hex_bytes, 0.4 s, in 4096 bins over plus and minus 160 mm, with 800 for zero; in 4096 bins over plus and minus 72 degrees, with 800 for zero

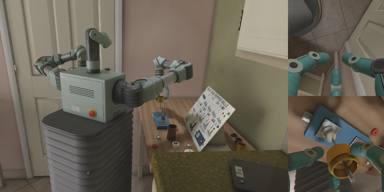R 129 458 1306, 5 94 -33, 17 -34 -93, 50, tips 0 -29 145, 32 15 146, -31 14 146. L -407 420 1371, 0 100 0, -89 0 45, 23, tips 0 20 147, 17 -10 147, -17 -10 147. Base. Camera 605, 1 33 95, 100 -4 0

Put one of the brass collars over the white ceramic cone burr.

802740A27800800800C11800800800800800800800800800800800800800800800D55800800800800800800800800800800800800
